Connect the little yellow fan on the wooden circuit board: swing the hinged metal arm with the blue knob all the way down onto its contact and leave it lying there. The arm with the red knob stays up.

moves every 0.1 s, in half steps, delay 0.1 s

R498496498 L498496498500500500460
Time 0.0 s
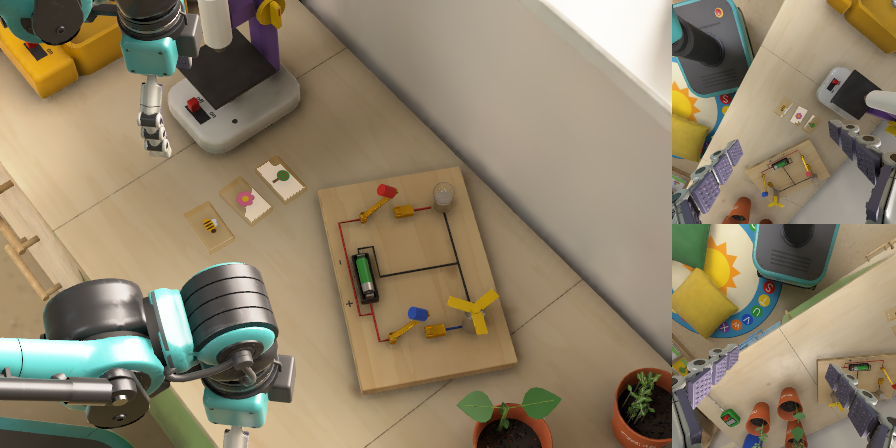C560 R476763345500600500512500599116e392647318 L449762441500600500512500599116e377638402

L513500487500498498460
L535508470499496492460
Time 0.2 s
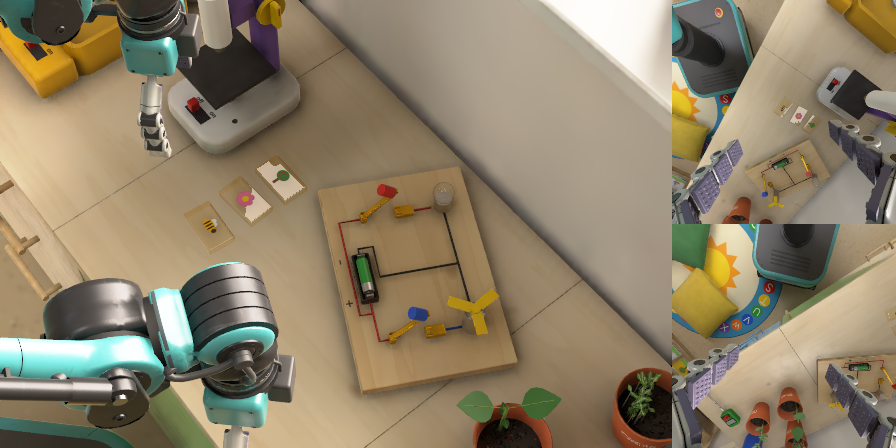C560 R476763345500600500512500599116e392647318 L450762441500600500511500599112e377638402

L565516449499492488460
L588524433496490482460
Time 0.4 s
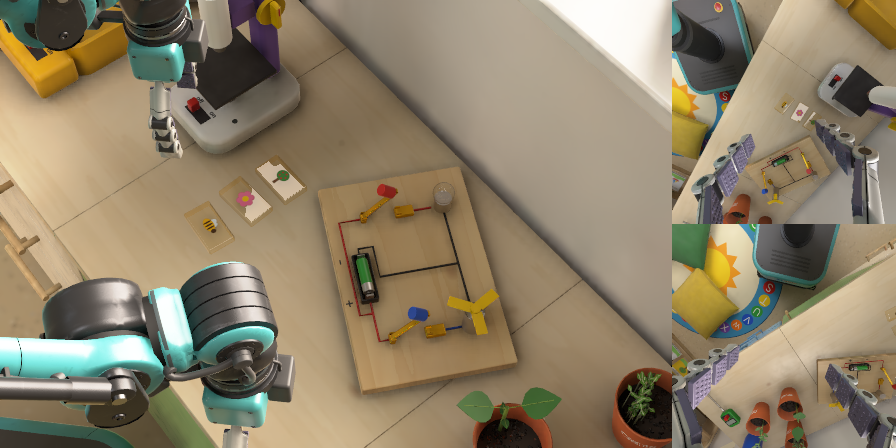C560 R476763345500600500512500599116e391647318 L454763438503600500509500600074e380639403

L603528422496488480460
L610532417496486478460
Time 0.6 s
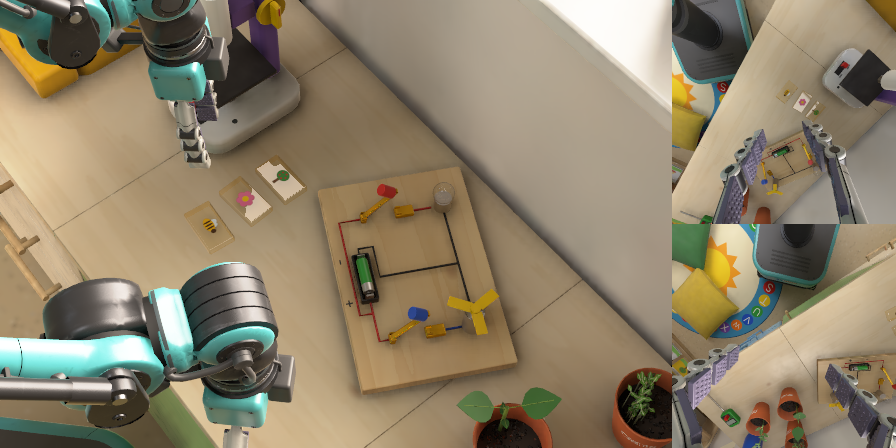C560 R476763345500600500512500599116e391647318 L463766432508600499506500600034e384640403

L612534415496486478466
R498498498 L614536415496486476500
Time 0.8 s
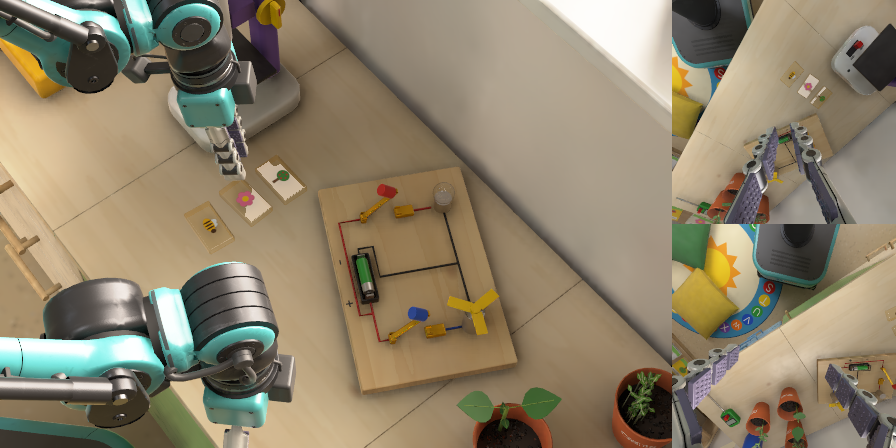C560 R476763345500600500512500599116e391647318 L470768427512599499503501600009e387640403

L612538415496486476500
L612540417496486476500
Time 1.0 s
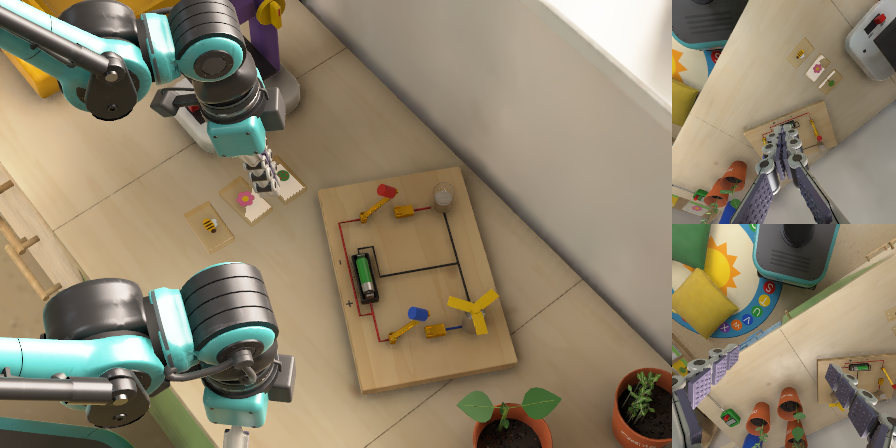C560 R476763345500600500512500599116e391647318 L482772418520598499498502600000e396644402

L611544419496486476500
L611548421496486476500
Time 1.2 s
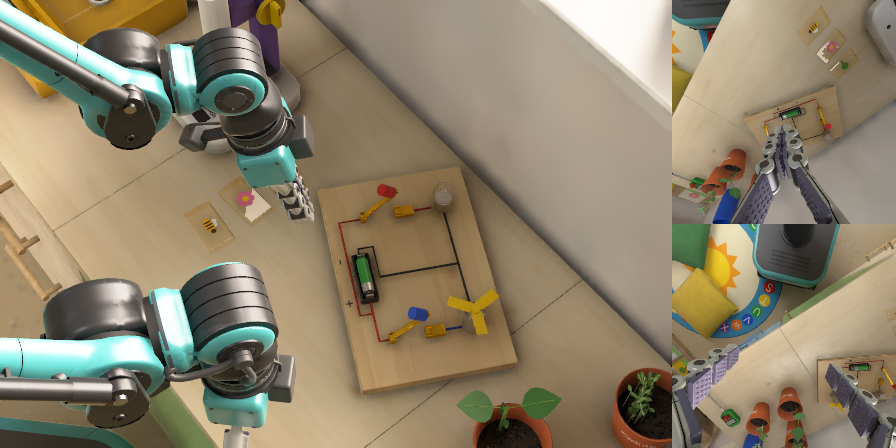C560 R476763345500600500512500599116e391647318 L491776411526596499494503600000e403647401

L609556423496486476500
L605566427496486476500
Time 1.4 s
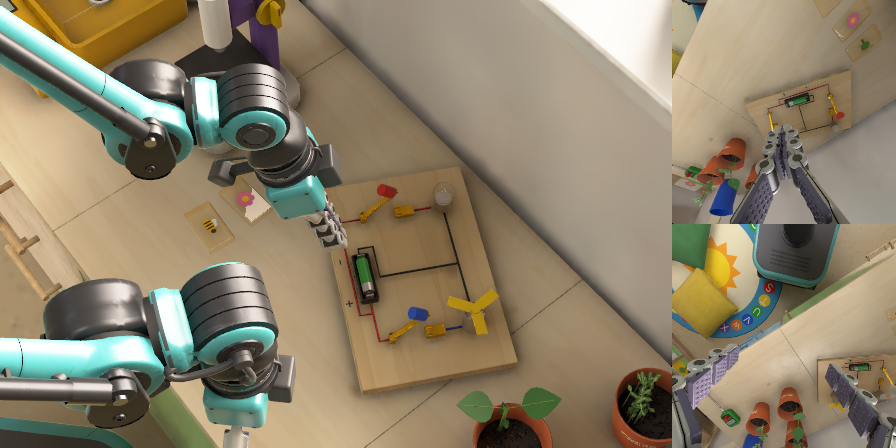C560 R476763345500600500512500599116e391647318 L500781405533595499490504599000e411651399

L589568439496488480500
L566564457496490482500
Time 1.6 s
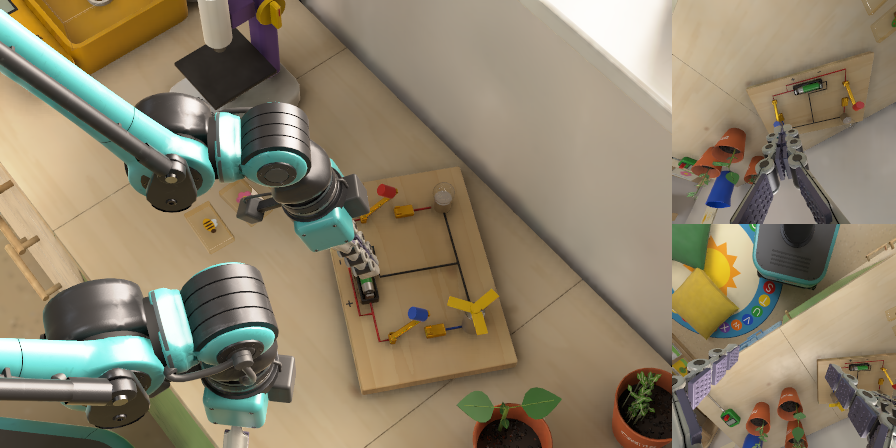C560 R476763345500600500512500599116e391647318 L509787400538592500487506599000e418656397

L540548476
hold
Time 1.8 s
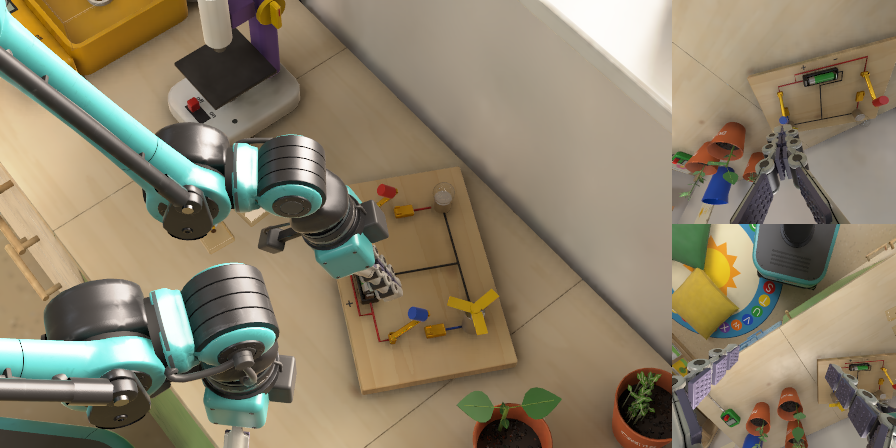C560 R476763345500600500512500599116e391647318 L513792397542591500485507599000e423661396

L506508495
hold
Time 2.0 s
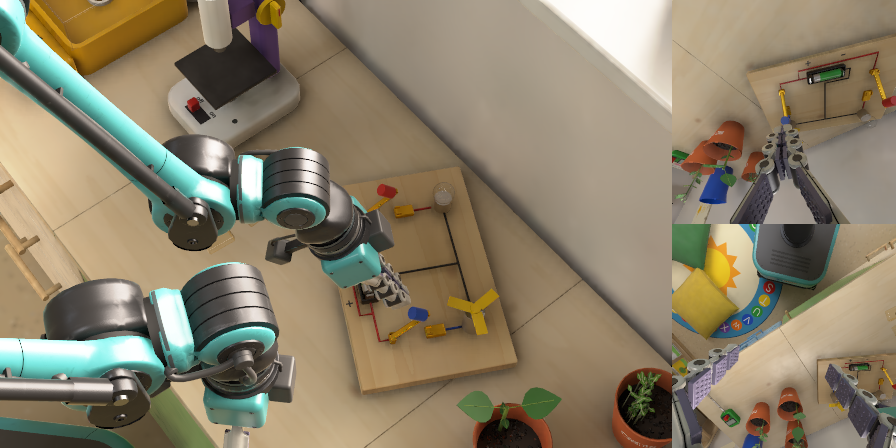C560 R476763345500600500512500599116e391647318 L514793397543590500485508599000e424662396

hold
hold
hold
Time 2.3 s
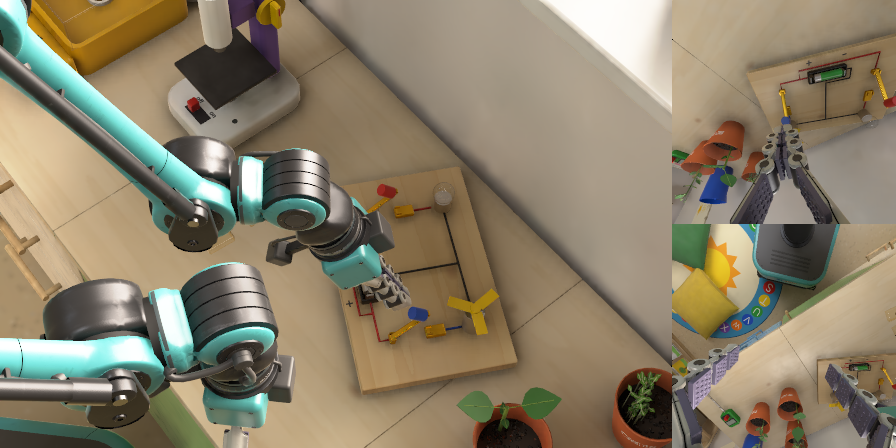C560 R476763345500600500512500599116e391647318 L514793397543590500485508599000e425662396

L498496498
L496494498
L496492498
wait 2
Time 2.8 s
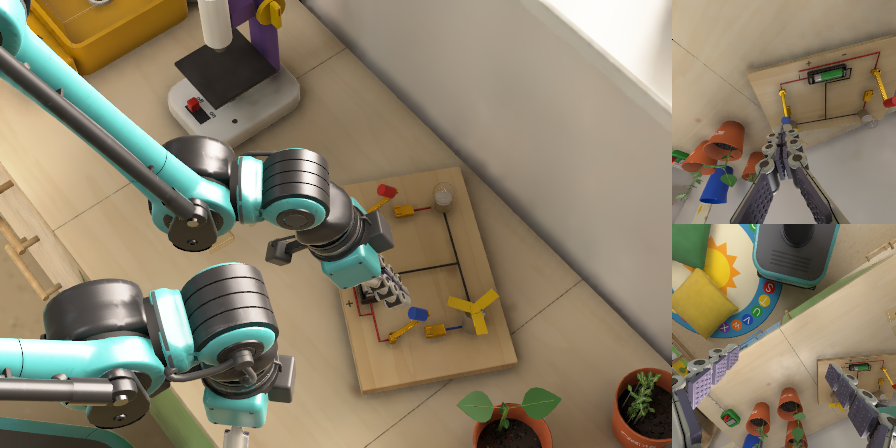C560 R476763345500600500512500599116e391647318 L514793397543590500485508599000e424662396

hold
L502516498500500498500
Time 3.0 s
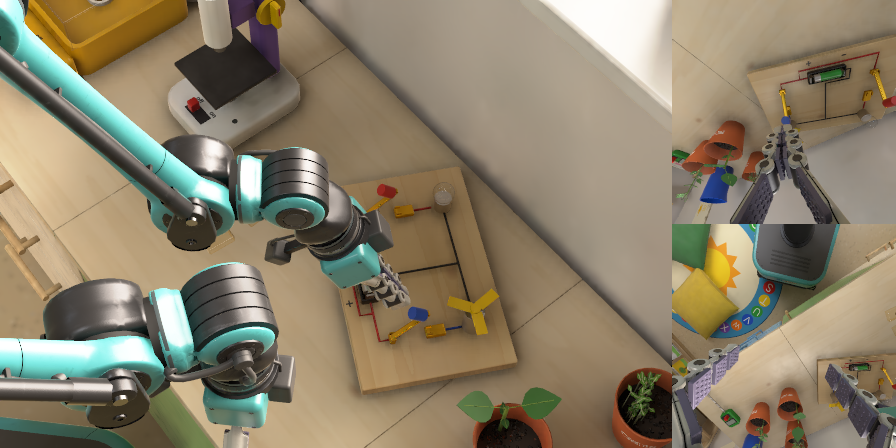C560 R476763345500600500512500599116e391647318 L514793397543590500485508599000e424662396

L504534498
L506546497
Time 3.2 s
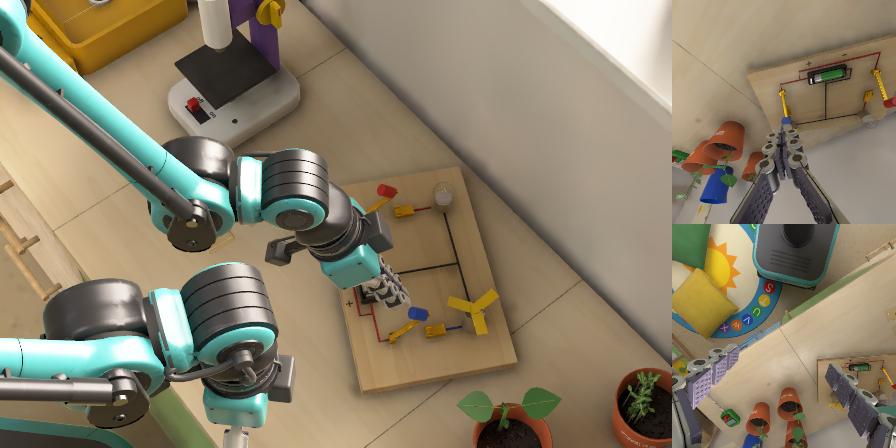C560 R476763345500600500512500599116e391647319 L514795397543590499485508599000e426664396

L508546499
L512538501
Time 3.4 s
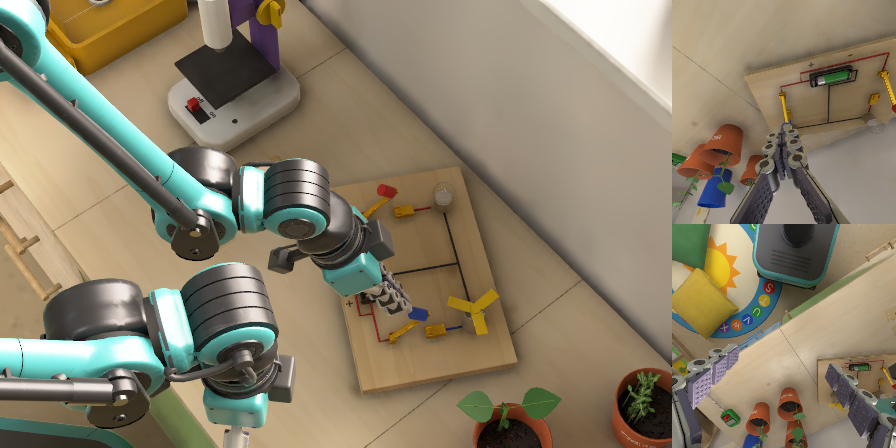C560 R476763345500600500512500599116e391647318 L515800397543590499485508598000e429667396

L520530504
L525524506
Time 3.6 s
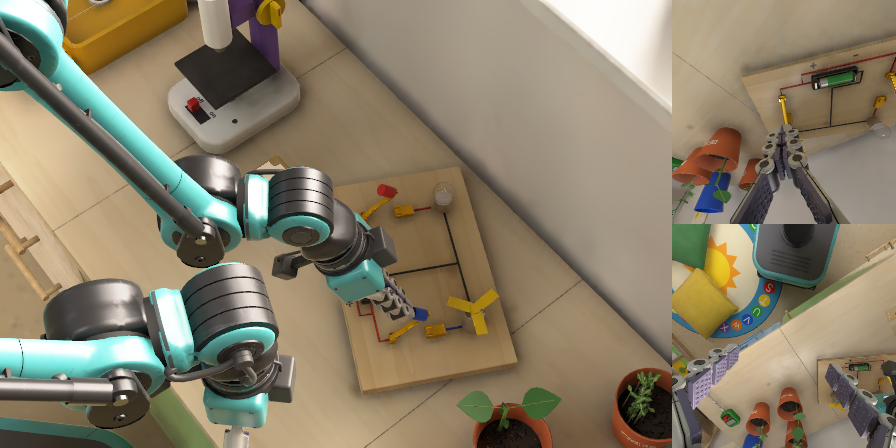C560 R476763345500600500512500599116e391647318 L517803397544590499485508598000e431670396

L529522505
L526522503
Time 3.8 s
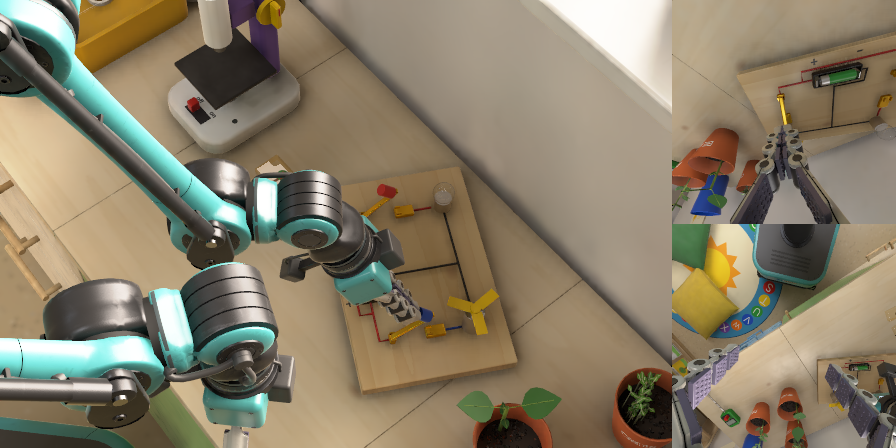C560 R476763345500600500512500599116e391647318 L519805397544590499485508598000e433672396

L526524503
L524524504
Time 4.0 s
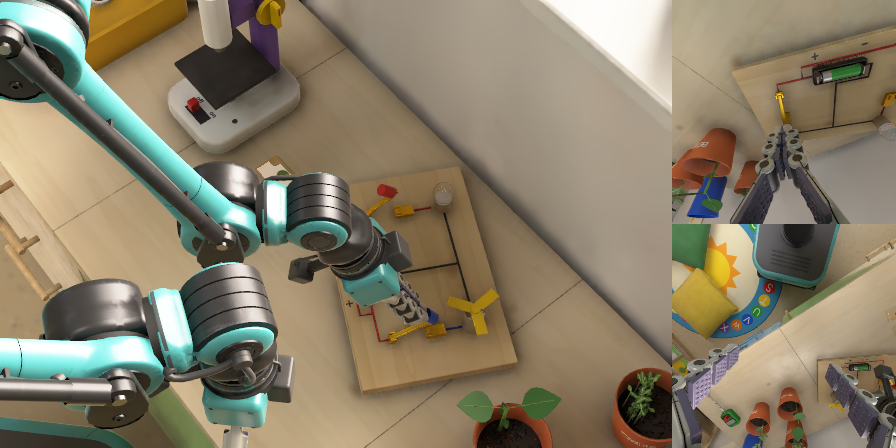C560 R476763345500600500512500599116e391647318 L521806398544590499485508598000e434673396

L522526504
L520528504
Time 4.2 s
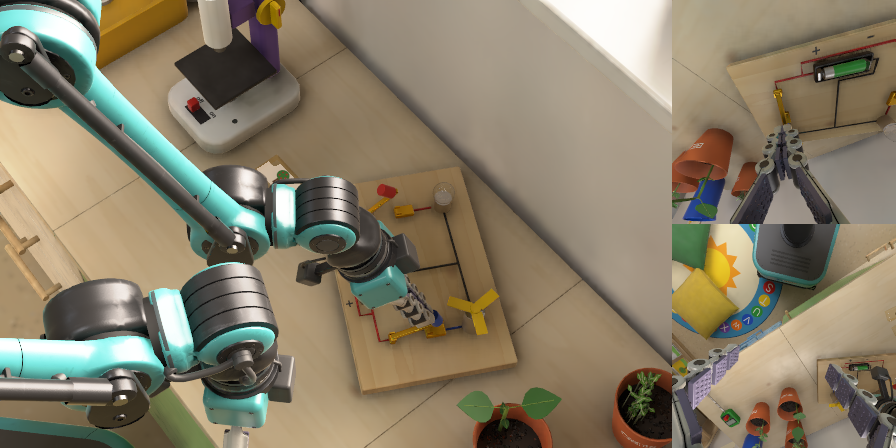C560 R476763345500600500512500599116e391647318 L523808398544590499485508598000e436675396

L518530502
L514524503
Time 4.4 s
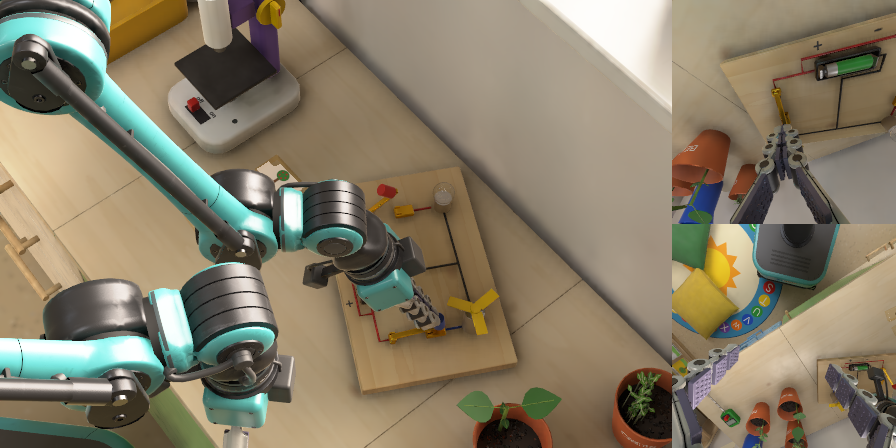C560 R476763345500600500512500599116e391647318 L525812399543590499485508598000e438679397

hold
L502498500
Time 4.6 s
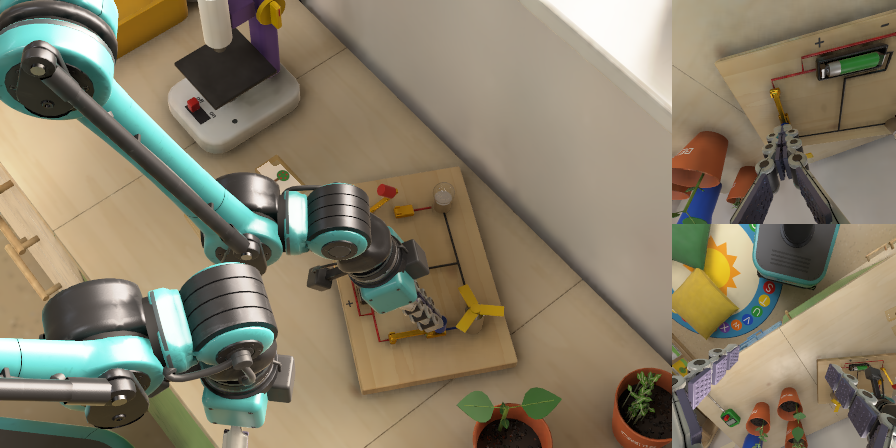C560 R475763345500600500512500599116e391647318 L525812399544590499485508598000e439680397

L498486498
L494472499
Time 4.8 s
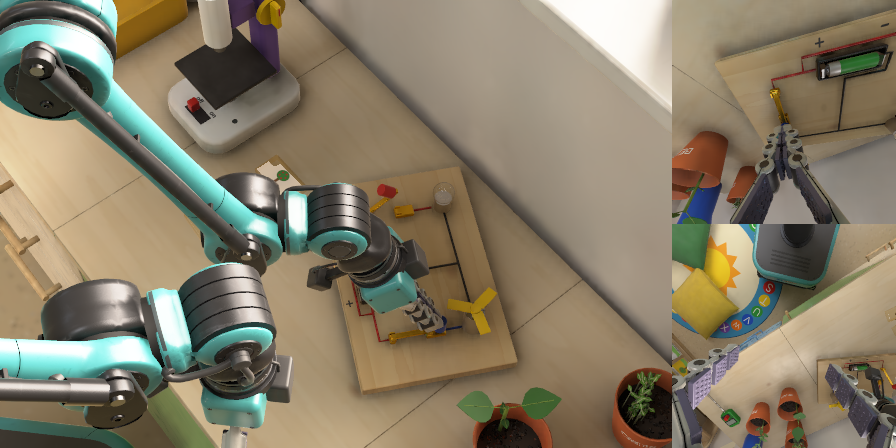C560 R476763345500600500512500599116e392647319 L525812399543590499485508598000e438680397

L492464497
L492468497
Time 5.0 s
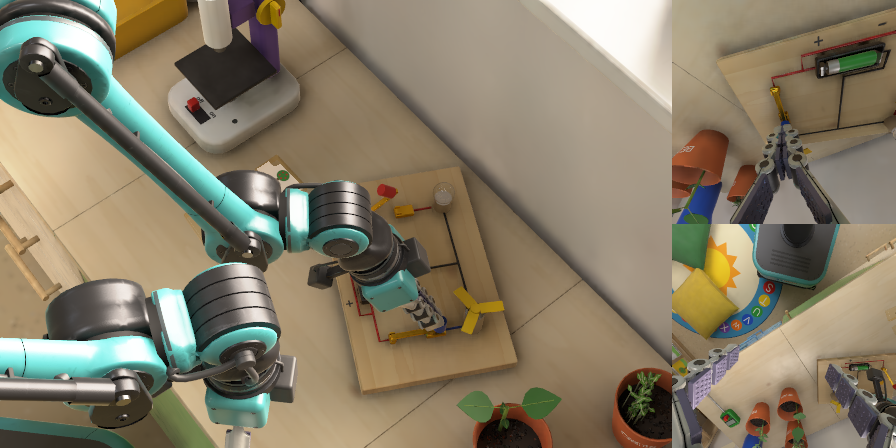C560 R476763345500600500512500599116e391647318 L525810399543590499485508598000e437677397

hold
hold
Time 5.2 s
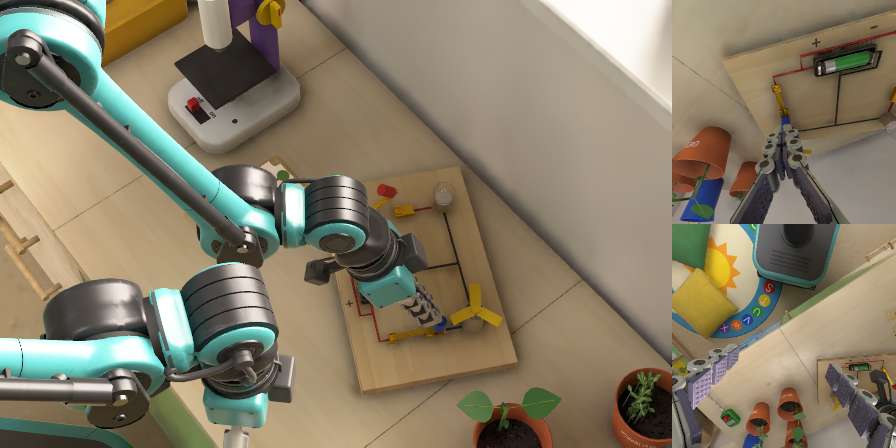C560 R476763345500600500512500599116e391647318 L524808398543590499485508598000e436676397

hold
L498494500
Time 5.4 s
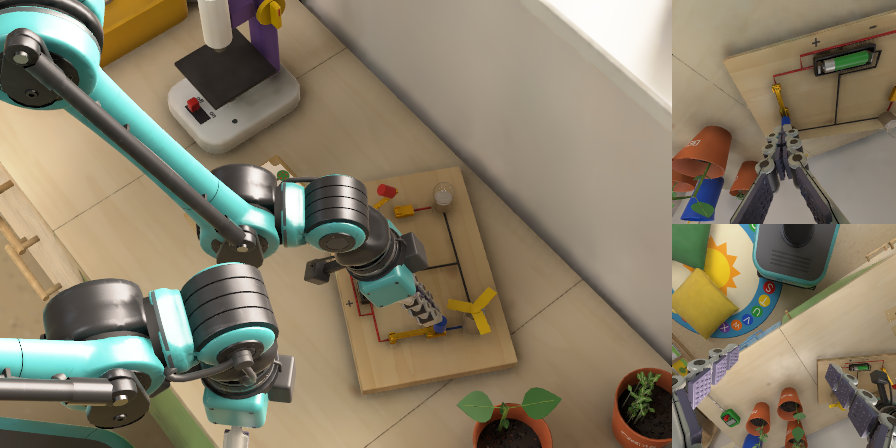C560 R476763345500600500512500599116e391647318 L525808398543590499485508598000e436676397

hold
hold
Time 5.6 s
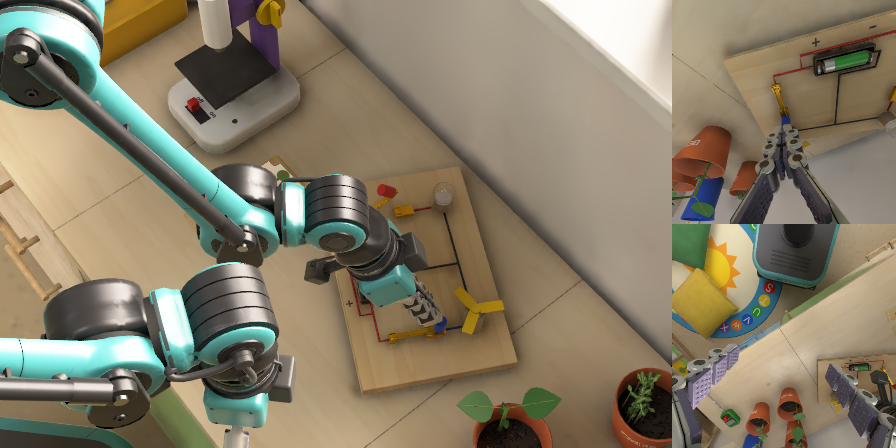C560 R476763345500600500512500599116e391647318 L524808399543590499485508598000e436676397

hold
hold
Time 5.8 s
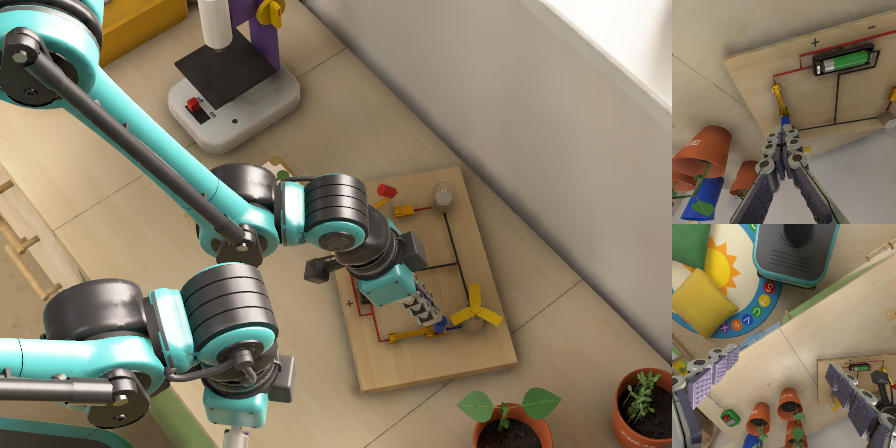C560 R476763345500600500512500599116e391647318 L524808399543590499485508598000e436676397

hold
hold
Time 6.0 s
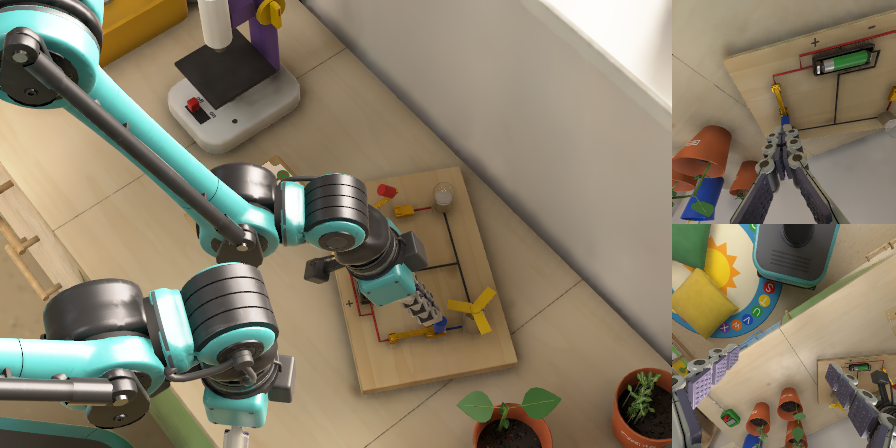C560 R476763345500600500512500599116e391647318 L524808399543590499485508598000e436676397

hold
hold
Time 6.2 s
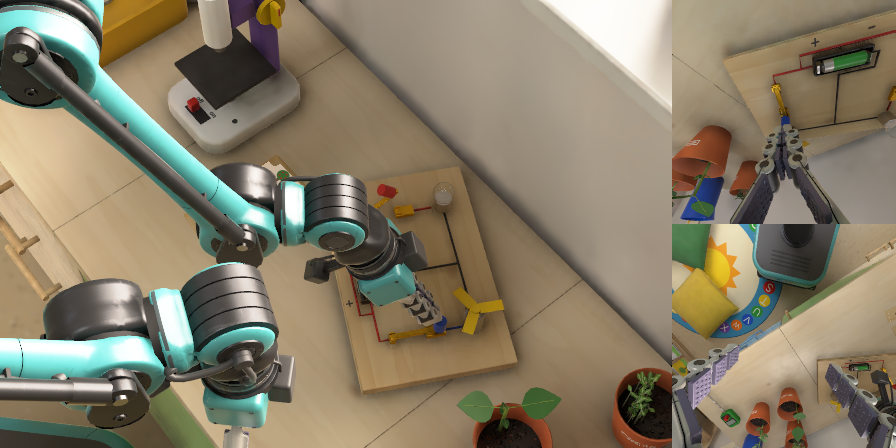C560 R476763345500600500512500599116e391647318 L524808399543590499485508598000e436676397

hold
hold
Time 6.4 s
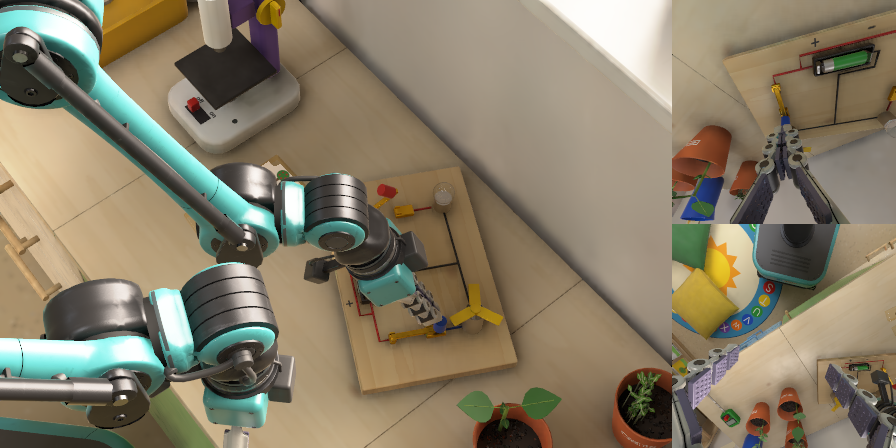C560 R476763345500600500512500599116e391647318 L524808399543590499485508598000e436676397

hold
hold
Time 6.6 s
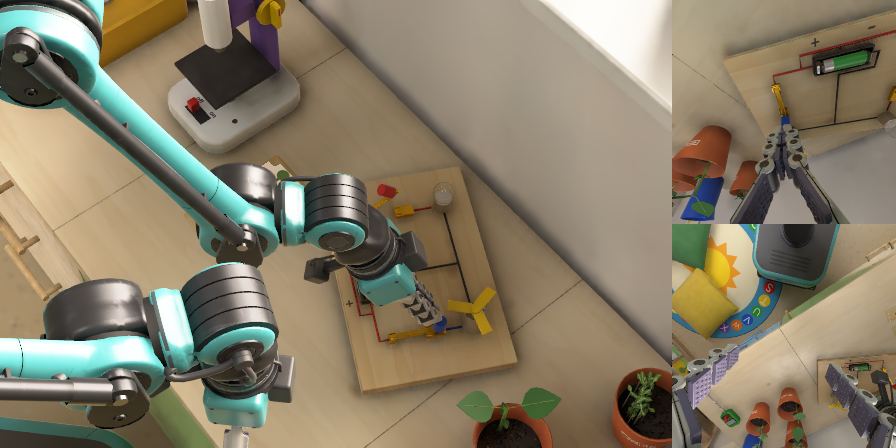C560 R476763345500600500512500599116e391647318 L524808399543590499485508598000e436676397

hold
hold
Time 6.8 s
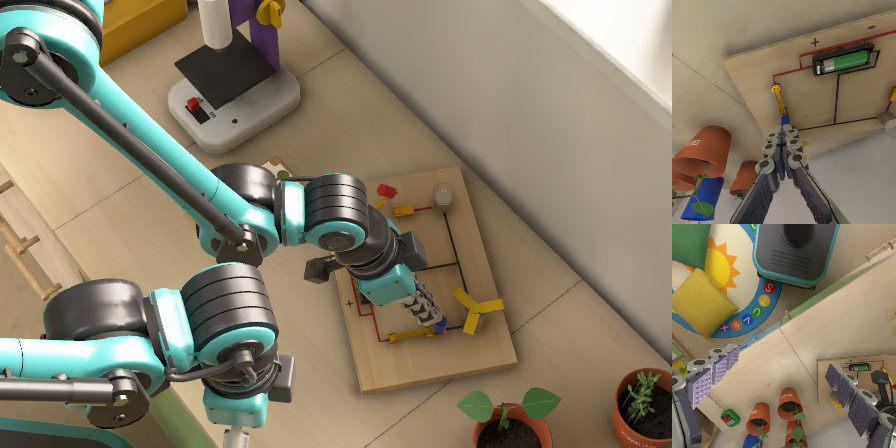C560 R476763345500600500512500599116e391647318 L524808399543590499485508598000e436676397

hold
hold
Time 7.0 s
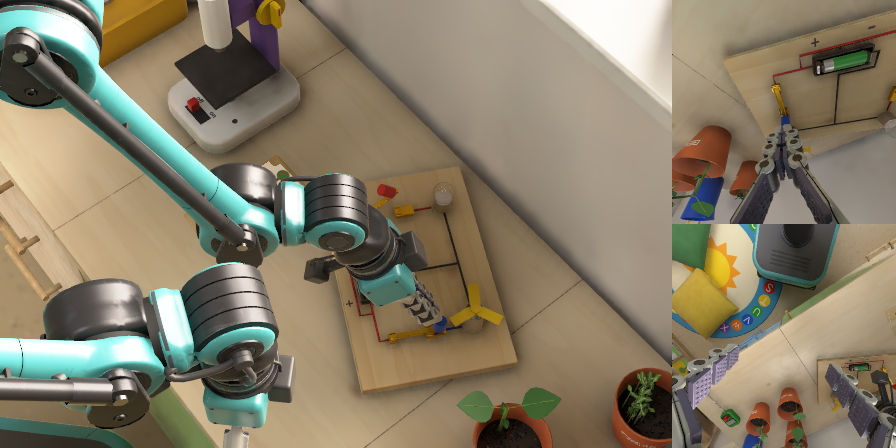C560 R476763345500600500512500599116e391647318 L524808399543590499485508598000e436676397

hold
hold
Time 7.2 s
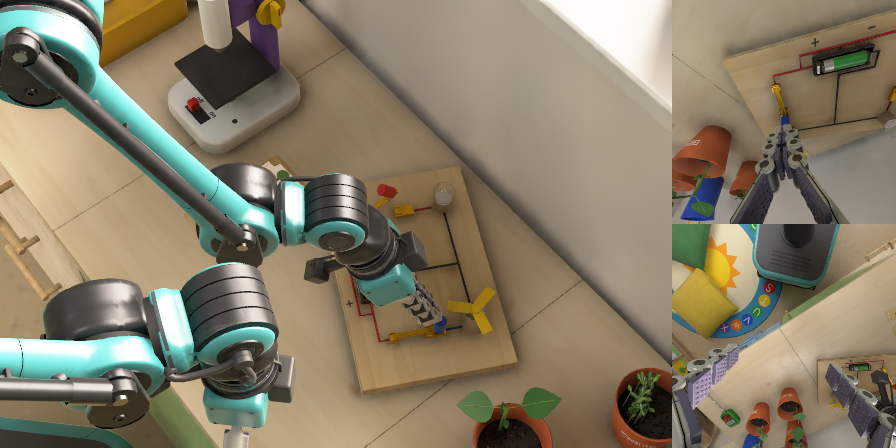C560 R476763345500600500512500599116e391647318 L524808399543590499485508598000e436676397

hold
L492470503500498500540
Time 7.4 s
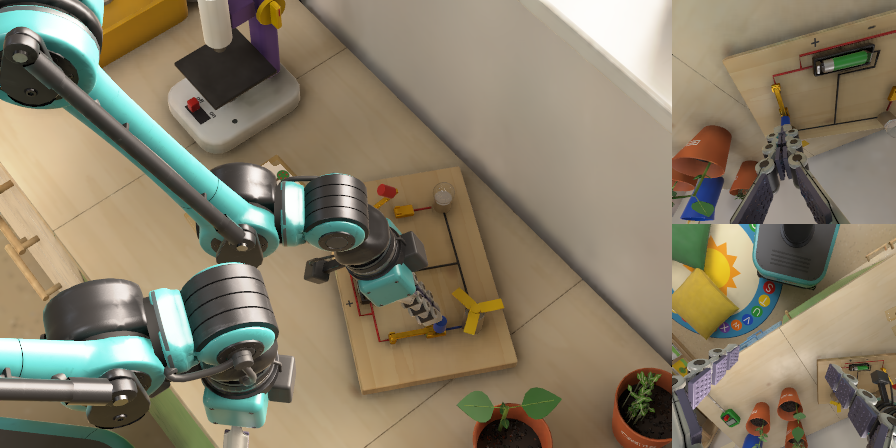C560 R476763345500600500512500599116e391647318 L524808399543590499485508598000e436676397

L482440506500498500540
L469404511500498500540
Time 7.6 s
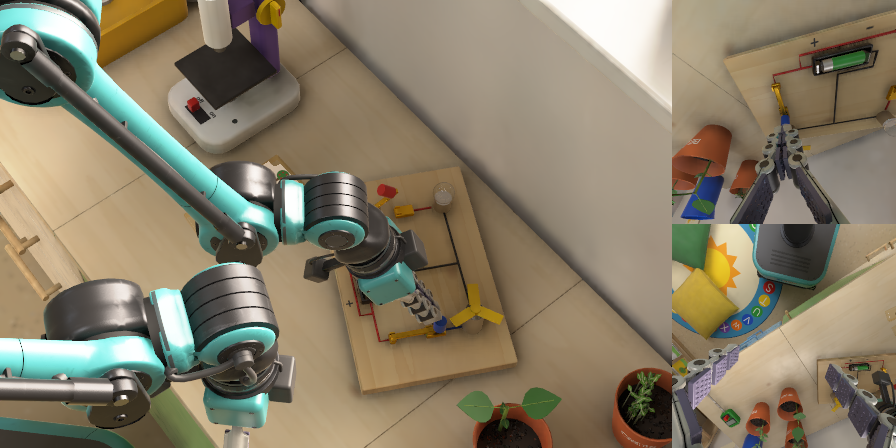C560 R476763345500600500512500599116e391647318 L524804399543590500484508598000e434673397

L459386512500500500540
L457386512500500500540
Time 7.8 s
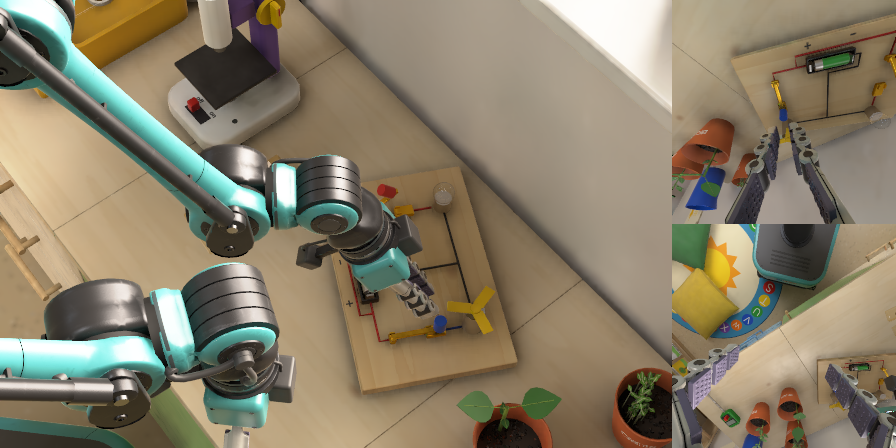C560 R476763345500600500512500599116e391647318 L521795400543590500484508598040e428666397

L461400510500500500540
L473432507500500500540
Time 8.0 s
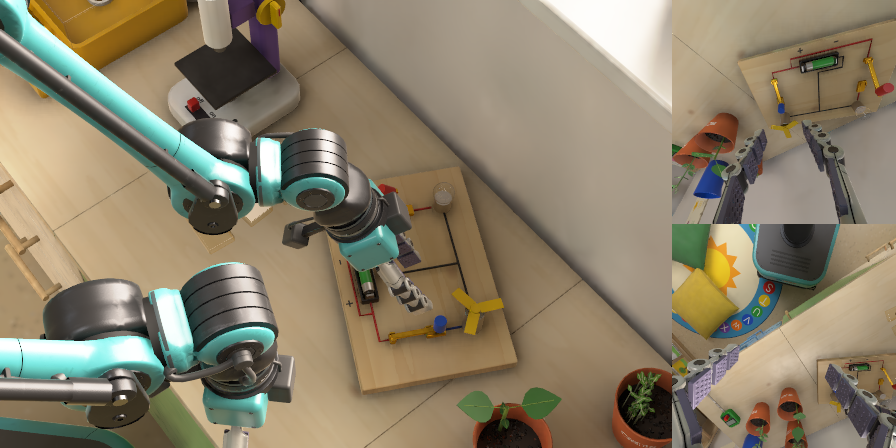C560 R476763345500600500512500599116e391647318 L517786401543590500484508598074e421659398

L486464501500500500540
L496486498500500498521
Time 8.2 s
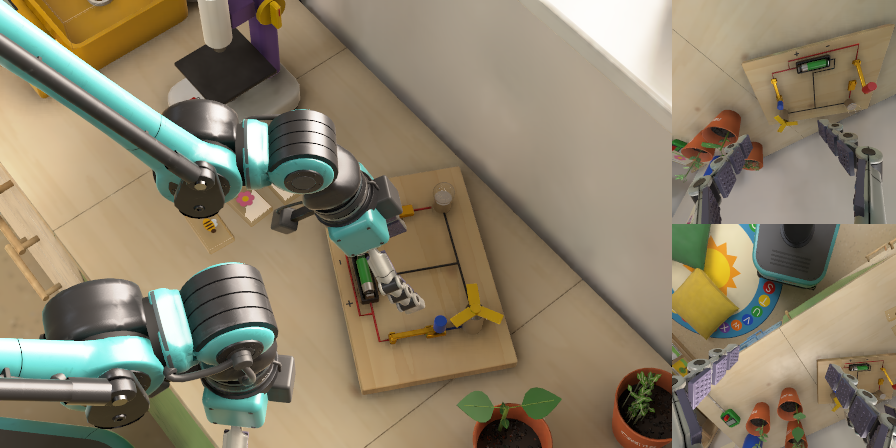C560 R476763345500600500512500599116e391647318 L516783402543590500484508598105e418656398

L498494498
L498496498
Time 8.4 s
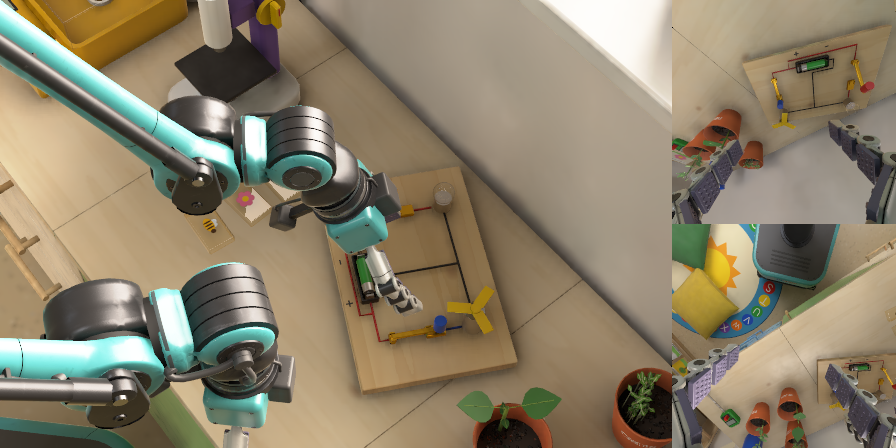C560 R476763345500600500512500599116e391647318 L516782402543590500484508598116e418656398

hold
hold
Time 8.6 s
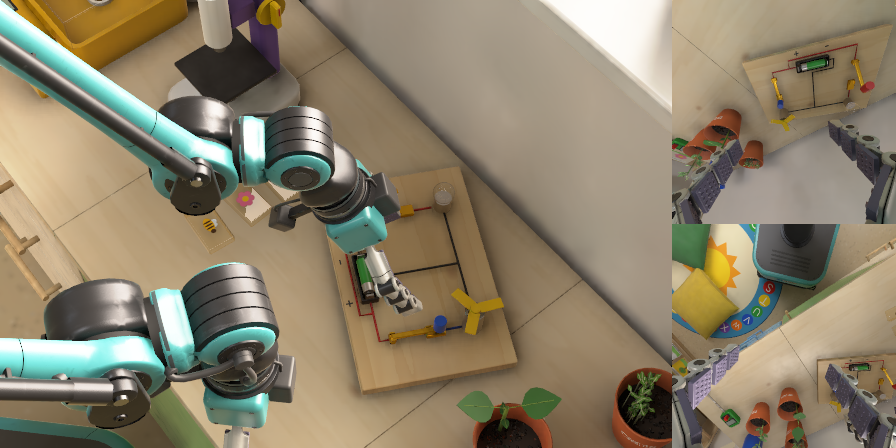C560 R476763345500600500512500599116e391647318 L516782402543590499484508598116e418656398

hold
hold
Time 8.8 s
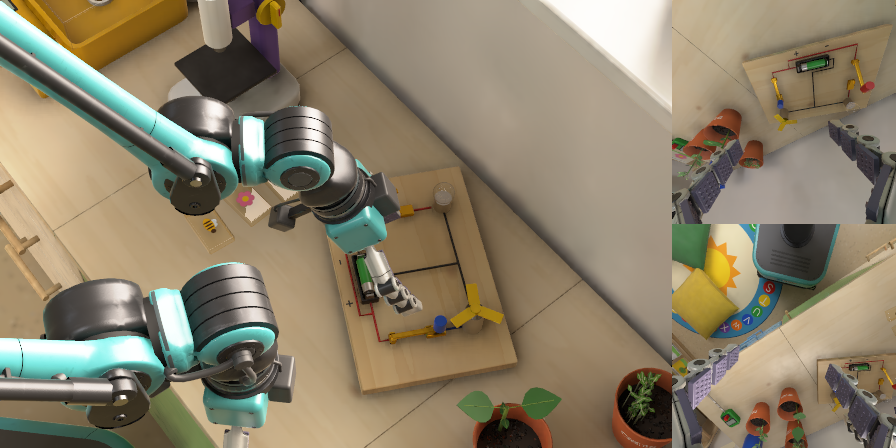C560 R476763345500600500512500599116e391647318 L516782402543590499484508598116e418656398

hold
hold
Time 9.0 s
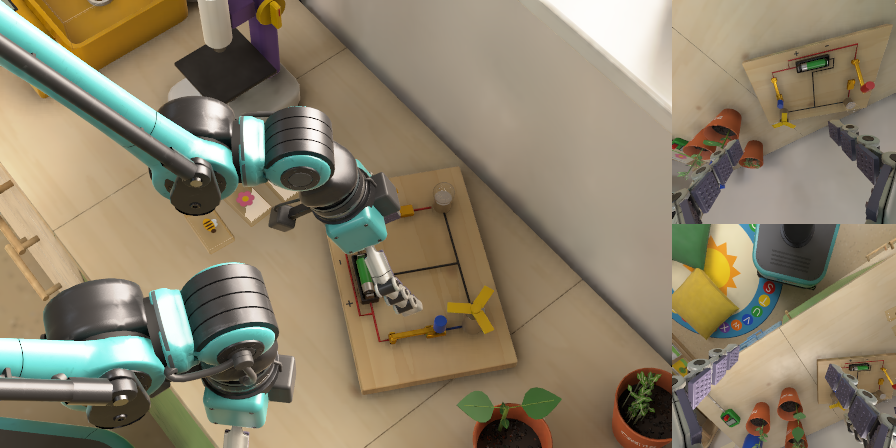C560 R476763345500600500512500599116e391647318 L516782402543590499484508598116e418656398

hold
hold
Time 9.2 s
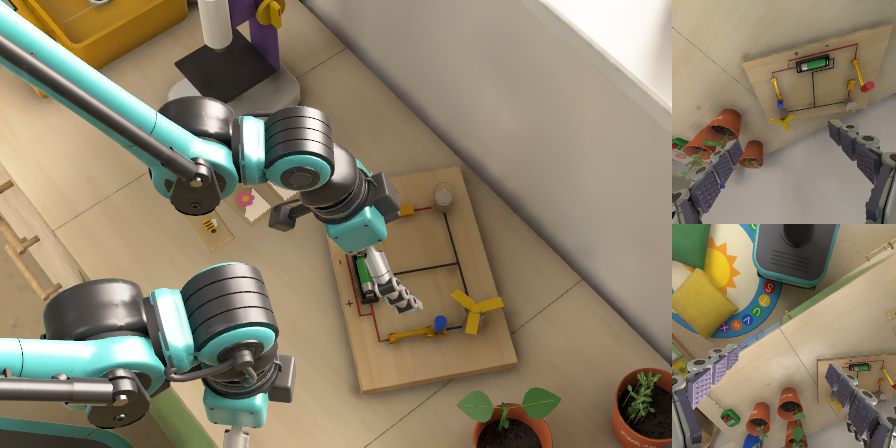C560 R476763345500600500512500599116e391647318 L516782402543590499484508598116e418656398

hold
hold
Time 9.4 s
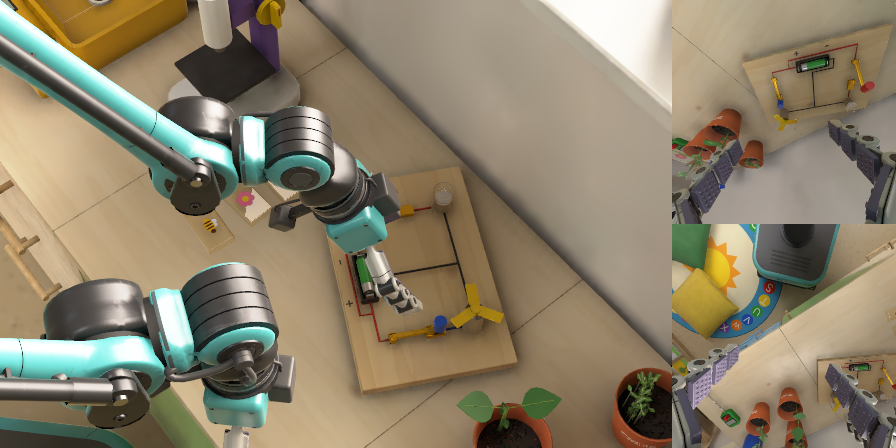C560 R476763345500600500512500599116e391647318 L516782402543590499484508598116e418656398

hold
hold
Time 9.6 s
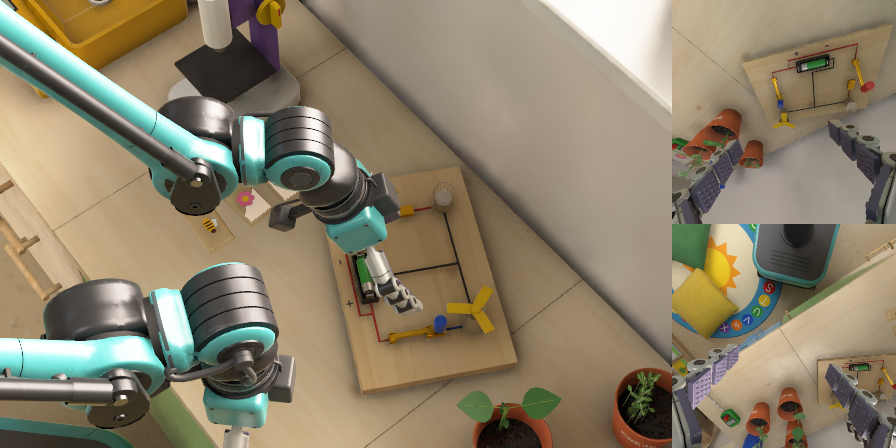C560 R476763345500600500512500599116e391647318 L516782402543590499484508598116e418656398

hold
hold
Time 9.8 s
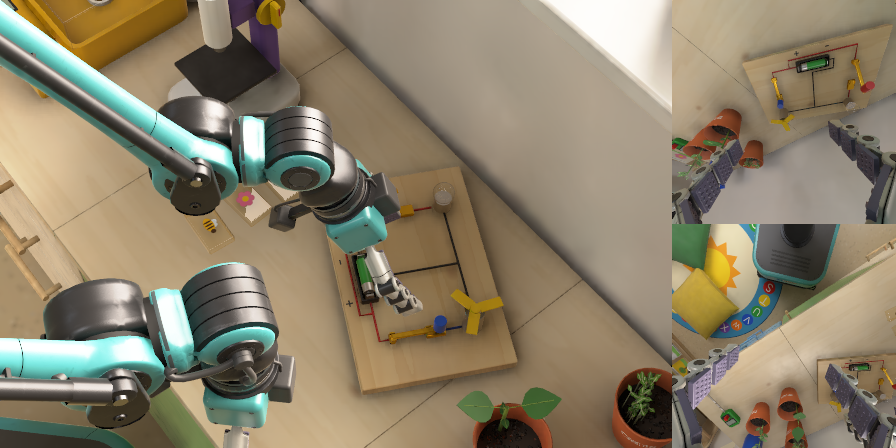C560 R476763345500600500512500599116e391647318 L516782402543590499484508598116e418656398

hold
hold
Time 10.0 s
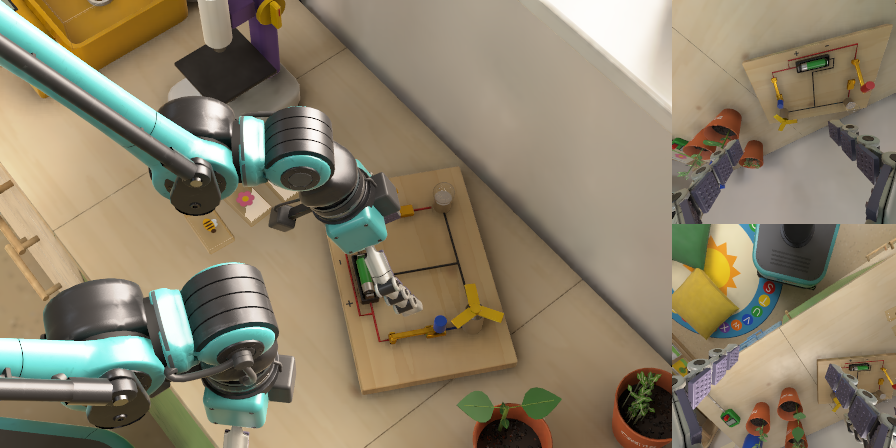C560 R476763345500600500512500599116e391647318 L516782402543590499484508598116e418656398

hold
hold
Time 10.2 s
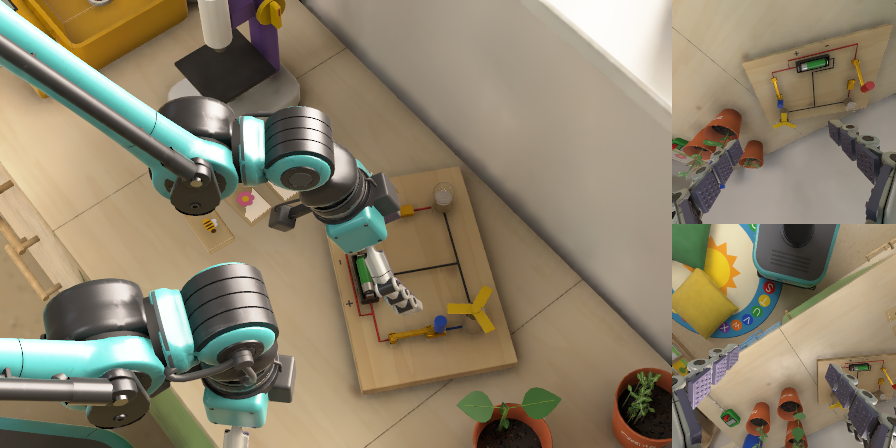C560 R476763345500600500512500599116e391647318 L516782402543590499484508598116e418656398

hold
hold
